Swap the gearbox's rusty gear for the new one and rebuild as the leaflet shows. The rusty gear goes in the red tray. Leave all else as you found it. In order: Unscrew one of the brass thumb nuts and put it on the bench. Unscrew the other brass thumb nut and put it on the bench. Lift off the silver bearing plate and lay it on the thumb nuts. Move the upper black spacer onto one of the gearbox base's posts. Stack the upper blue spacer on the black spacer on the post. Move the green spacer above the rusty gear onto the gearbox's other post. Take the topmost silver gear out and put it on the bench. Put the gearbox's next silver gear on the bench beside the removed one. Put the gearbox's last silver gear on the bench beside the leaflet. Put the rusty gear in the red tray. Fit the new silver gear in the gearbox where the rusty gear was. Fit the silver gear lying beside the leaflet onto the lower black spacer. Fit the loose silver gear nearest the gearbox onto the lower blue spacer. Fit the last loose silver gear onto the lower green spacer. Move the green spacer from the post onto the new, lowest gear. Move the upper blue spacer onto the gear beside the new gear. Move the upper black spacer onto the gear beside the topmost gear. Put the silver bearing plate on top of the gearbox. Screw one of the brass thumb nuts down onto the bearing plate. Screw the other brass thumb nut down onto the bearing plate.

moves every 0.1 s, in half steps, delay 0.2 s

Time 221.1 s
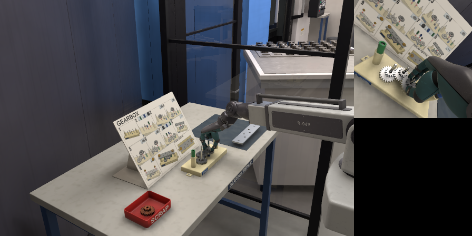C523 R529679581496600499416498554019t515530621i524564623m506564622r492529564l483531557e571625550

Rt501506498i500497499m500497499r500500499
Rt499500500i500499500m499500500r500500501l500500501
Rt500499500i500501500m500501500r499500500l499500500
Rm500501500r500500499l500500499
Rt500499500i499501500m501501500r500500499l501500500
Ri500501500m500502500l501500500
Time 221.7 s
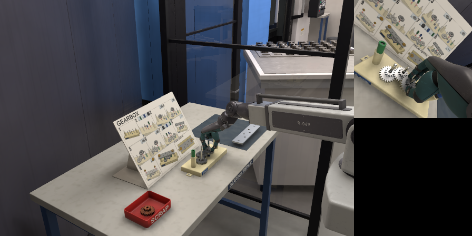C523 R530679581496600499416498554022t515528622i524566623m506565623r492529564l482531556e571625550

Rt499499500i500501500
Rt499499500i500501500
hold
Rt499499500
R497488501
R497466501
R499442502m500501500r500500503l500500502
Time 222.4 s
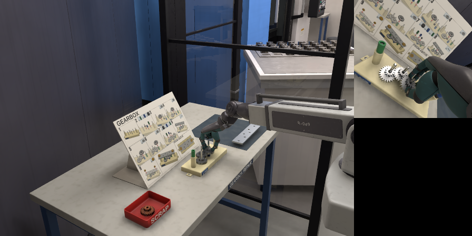C523 R530679581496600499416498554026t514527621i524568623m506567623r492529564l483531556e571625550

R501424503t501500500l500500508
R500422519i500501500r499501509l500500510
R500434547m500501500l500500505
R500456577r499501504l500500505
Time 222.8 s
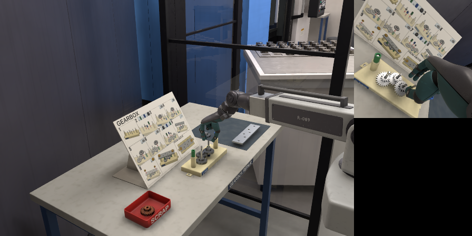C523 R530666582496600499416497554026t514527622i524568623m506568623r492529567l483531561e571616550

R501480599501500498500r500501503l500500504
R502496609r500501503l500500504
R501502610501500498500r500501503l500501502
R502502609501500498500r500501502l500501502
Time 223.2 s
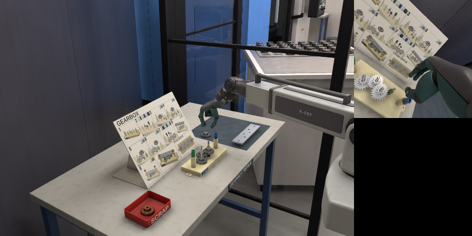C523 R530658599497600499416498554027t515527622i524568623m506569623r492530575l482531567e570607564

R501500610502500497500l500501502
R502504609l500501502
R502514606
R502532594
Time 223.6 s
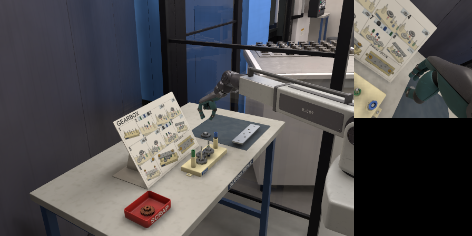C523 R531658622499600499415500553027t515527621i524568623m506569623r492532578l482532569e568607586

R502556578503500499500
R500574554
R501584529501502498500
R500580512
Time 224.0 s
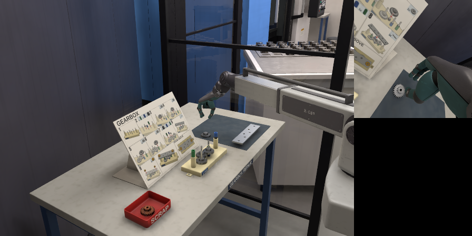C523 R531667641500600499415500553027t515527621i524568623m506569623r492532578l482532570e567613605

R499566502
R498542499
R500518500
hold
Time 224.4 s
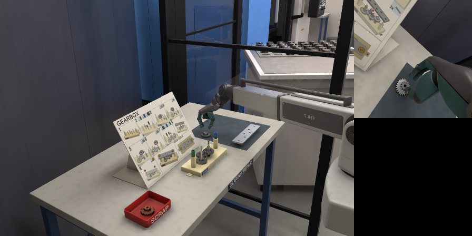C523 R531682643500600499416501554027t515527621i524568623m506569623r492532578l482532570e567627609

hold
R498500499
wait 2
R498500499
hold
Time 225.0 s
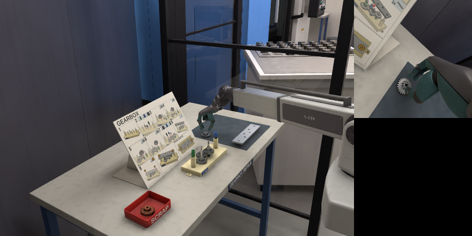C523 R531683643500600500416500554027t515527621i524568623m506569623r492532578l482532570e567629609

R498500499
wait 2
R499506502500512500500
R501512503500526500500
R501518503502534501500
R502522501502532501500
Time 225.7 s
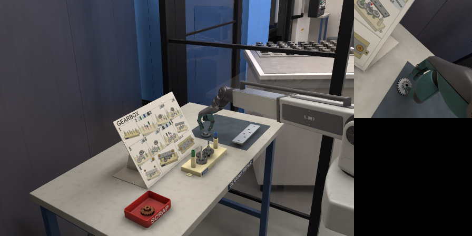C523 R531684643500600499419500559027t515527621i524568623m506569623r492532578l482532570e566630608

R500524500500520500500
R497522501501508498500
R497514501501502498500
hold
